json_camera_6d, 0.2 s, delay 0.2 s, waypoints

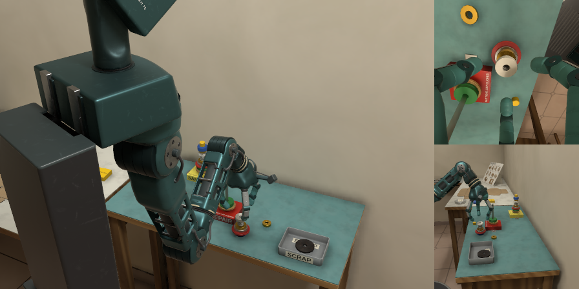R 70 187 1371, 1 87 50, -75 34 -57, 67, tips 0 -42 152, 36 21 152, -36 21 153. Base. Camera 949, -2 -87 -50
{"arm": {"position": [0.070, 0.187, 1.371], "rotation": [0.661, 0.366, -0.655, -0.751, 0.338, -0.568], "gripper": 0.067, "thumb": [0.000, -0.042, 0.152], "index": [0.036, 0.021, 0.152], "middle": [-0.036, 0.021, 0.153]}, "base": [0.000, 0.000, 0.000]}

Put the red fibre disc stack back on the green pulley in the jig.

{"arm": {"position": [0.071, 0.196, 1.375], "rotation": [0.659, 0.366, -0.657, -0.752, 0.339, -0.566], "gripper": 0.067, "thumb": [0.000, -0.042, 0.152], "index": [0.036, 0.021, 0.152], "middle": [-0.036, 0.021, 0.153]}, "base": [0.000, 0.000, 0.001]}
